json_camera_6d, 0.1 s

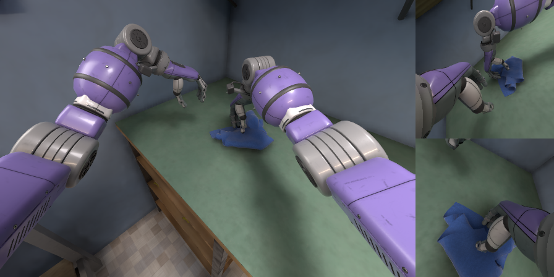R 116 -43 615, 11 90 41, -25 -38 89, 44, tips 15 17 124, 21 76 125, 4 76 125, -13 77 122. L -49 -124 546, 16 69 71, -91 39 -18, 44, tips 15 -18 124, 21 -76 125, 4 -76 125, -12 -77 121. Base. Head 5 42. Camera 410, 0 -74 -67
{"right": {"position": [0.116, -0.043, 0.615], "rotation": [-0.962, 0.202, -0.183, -0.249, -0.377, 0.892], "gripper": 0.044, "thumb": [0.015, 0.017, 0.124], "index": [0.021, 0.076, 0.125], "middle": [0.004, 0.076, 0.125], "ring": [-0.013, 0.077, 0.122]}, "left": {"position": [-0.049, -0.124, 0.546], "rotation": [0.395, 0.616, -0.682, -0.905, 0.387, -0.175], "gripper": 0.044, "thumb": [0.015, -0.018, 0.124], "index": [0.021, -0.076, 0.125], "middle": [0.004, -0.076, 0.125], "ring": [-0.012, -0.077, 0.121]}, "base": [0.000, 0.000, 0.000], "head": [0.088, 0.734]}

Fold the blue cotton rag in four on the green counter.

{"right": {"position": [0.118, -0.037, 0.613], "rotation": [-0.960, 0.221, -0.174, -0.248, -0.373, 0.894], "gripper": 0.044, "thumb": [0.015, 0.017, 0.124], "index": [0.021, 0.077, 0.125], "middle": [0.004, 0.076, 0.125], "ring": [-0.013, 0.077, 0.122]}, "left": {"position": [-0.049, -0.124, 0.546], "rotation": [0.395, 0.616, -0.682, -0.905, 0.387, -0.175], "gripper": 0.044, "thumb": [0.015, -0.018, 0.124], "index": [0.021, -0.077, 0.125], "middle": [0.004, -0.076, 0.125], "ring": [-0.012, -0.076, 0.121]}, "base": [0.000, 0.000, 0.000], "head": [0.088, 0.734]}
